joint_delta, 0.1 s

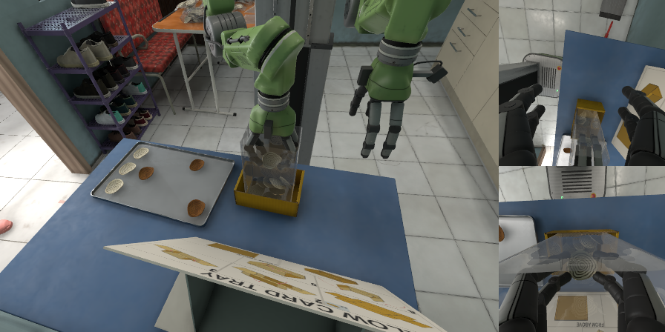R joints -35 -3 28 84 124 142 70, 403 31 138, -1 -1 -100, 1 100 -1, 32, tips 19 -24 146, 18 25 147, -18 25 147, -18 -25 146. L joints 6 -45 70 91 115 154 -63, 356 227 217, 0 0 -100, 99 15 0, 120, tips 19 68 146, 18 -68 147, -18 -68 147, -18 68 146. Torso joints 819. Base. Camera 814 107 555, -65 -21 -73, -26 97 -5

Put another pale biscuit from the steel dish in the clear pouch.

R501508460507544441543485t500502499i500497499m500496499r500503499 L500500500500500500500501t500500500i500500500m500499500r500499500 B500500500
